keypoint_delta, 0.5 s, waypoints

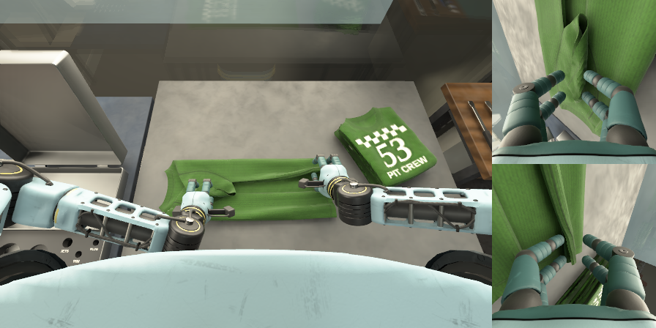R 219 624 285, 0 73 68, -1 -68 73, 25, tips 18 -21 131, 19 20 131, -19 20 131, -19 -20 131. L -118 619 209, 0 75 66, 1 66 -75, 26, tips 19 22 131, 19 -21 131, -19 -21 131, -19 21 131. Base. Head 0 64. Camera 658, 0 90 43, 100 0 0

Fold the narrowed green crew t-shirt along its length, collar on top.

R500483489500511484500505497t500497500i500504500m500503500r500496500 L501485488499507489499503499t500502500i500496500m500496500r500504500 B500500500
